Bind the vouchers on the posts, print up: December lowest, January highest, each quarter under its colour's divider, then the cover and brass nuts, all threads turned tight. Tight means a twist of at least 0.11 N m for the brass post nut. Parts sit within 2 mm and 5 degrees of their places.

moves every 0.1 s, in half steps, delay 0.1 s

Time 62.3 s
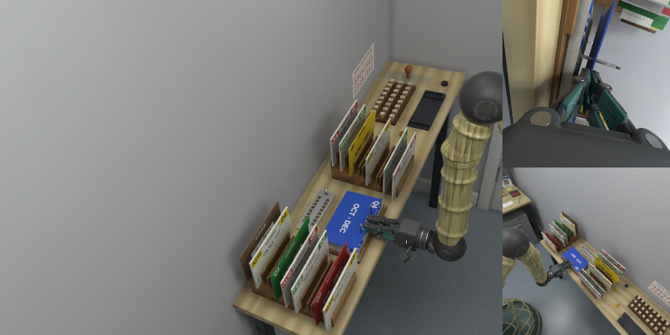C544 R539818498415507551494400503002e599694480

hold
R500500500500500500510
R500500500500500500509
hold
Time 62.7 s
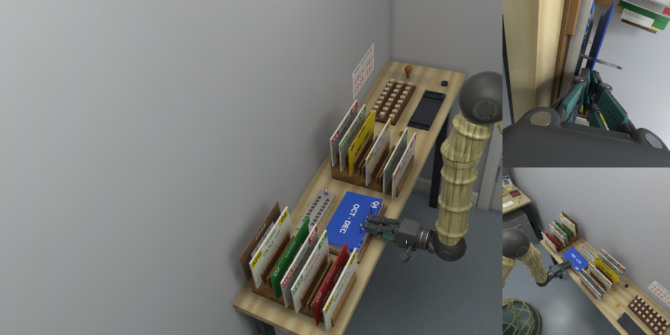C544 R539818498414508551493400504008e599694480

hold
R505498496
R530496483502498499500
R558494471505494496500
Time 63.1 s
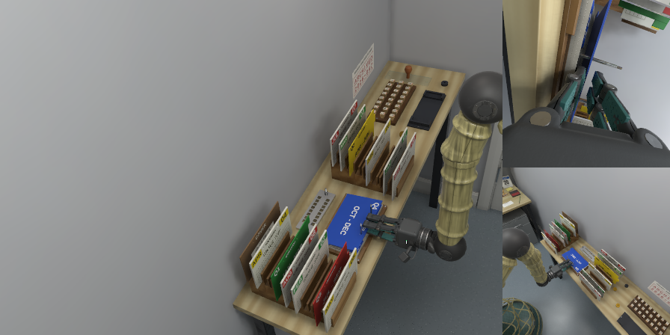C544 R539818498415508551493400504015e600694480

R572480481519476488500e508472464
R569466501534458480500e515454444
R555458517541448476500e520448438
R539458533542446473500e520452438
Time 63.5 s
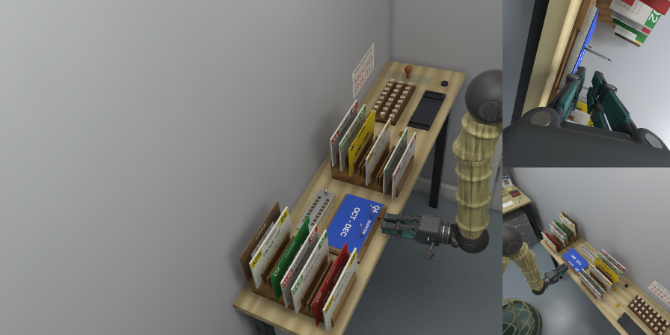C544 R553814494407509537486402488015e602688473

R528460540542446473500e518460441
R525460543542446473500
R521460544544446473500e539460476
R519460544544446473500e544458487
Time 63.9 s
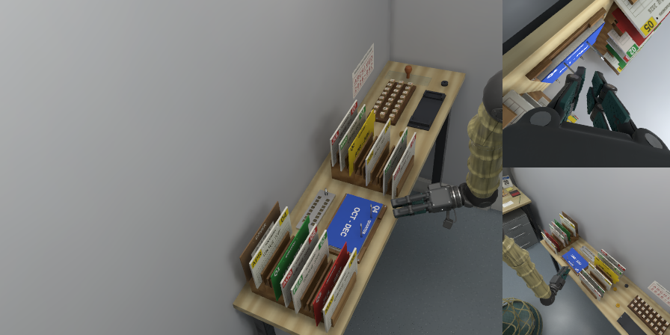C544 R560805502402522501481415450015e606680461

R520460546544446473500e522474475
R518460547544444473500e507484467
R515462546542444473500e523478485
R516464549542446473500e516484485
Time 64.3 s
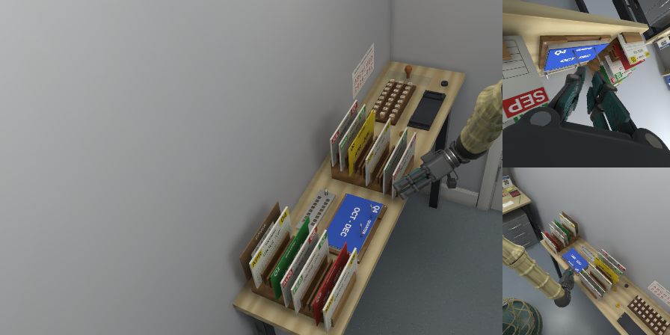C544 R564797512415545474494441420015e612673457

R519464551542446473500e495498474
R513468546544446473500e504494484
R510472549544444473500e502496487
R514472554542444473500e489506482
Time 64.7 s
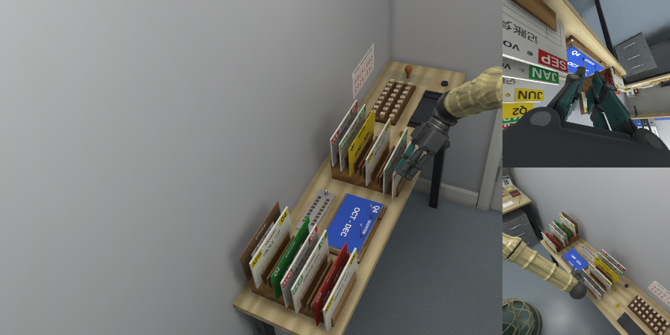C544 R568789523440571462521468408015e614671454

R511474553542446473500e496500487
R509476552544446473500e491502482
R513482552544446473500e483508478
R511490553544446473500e489506482
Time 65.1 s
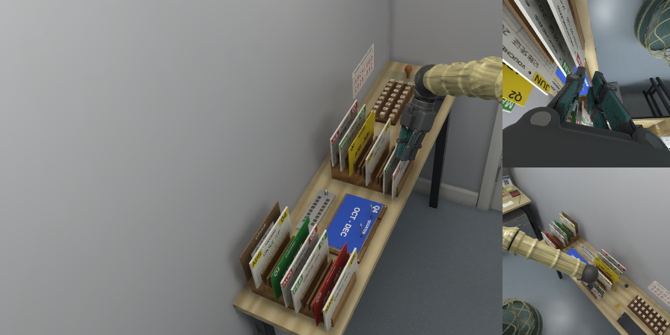C544 R571783536471591470555490417015e613671451

R509506552542448473500e496502493
R507522546537452477500e493504498
R504532530525468485500e485510498
R499534513514484492500e483514499
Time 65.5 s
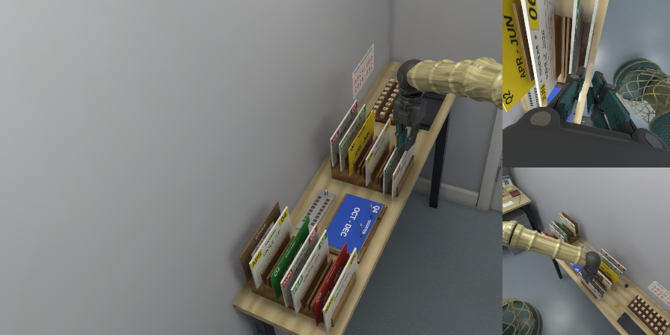C544 R574784548496600494582500443015e612672449

R501524502e489510499
hold
R499500498500500500500
hold
